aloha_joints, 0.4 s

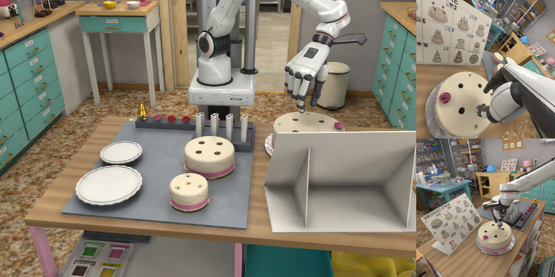R joints -47 25 85 -64 85 74, 579 359 153, 0 0 -100, 78 -63 0, 24, tips 21 35 177, 22 98 178, 9 62 106, -14 57 94, -30 56 84. Torso joints 460. Base. Camera 1763 181 694, -86 -11 -50, -12 99 -2
[-0.814, 0.433, 1.479, -1.115, 1.487, 1.296, 0.17, 0.021, 0.035, 0.177, 0.022, 0.098, 0.178, 0.009, 0.062, 0.106, -0.014, 0.057, 0.094, -0.030, 0.056, 0.084, 0.460, 0.000, 0.000, 0.000]

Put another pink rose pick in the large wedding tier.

[-0.719, 0.178, 1.813, -1.080, 1.315, 1.296, 0.17, 0.021, 0.035, 0.177, 0.021, 0.098, 0.178, 0.009, 0.061, 0.105, -0.014, 0.057, 0.094, -0.030, 0.056, 0.084, 0.460, 0.000, 0.000, 0.000]
